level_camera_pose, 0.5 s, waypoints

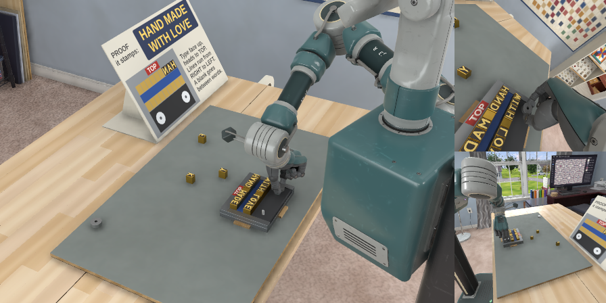R 121 833 1038, 2 100 3, 51 -3 86, 9, tips 11 29 124, 15 63 126, 6 44 71, -10 40 62, -21 39 57. Camera 885, 0 58 82, 100 0 0
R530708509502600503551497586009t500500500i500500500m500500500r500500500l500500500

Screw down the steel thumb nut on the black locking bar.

R530708510503600502577497563011t500499500i500502500m500500499r500500501
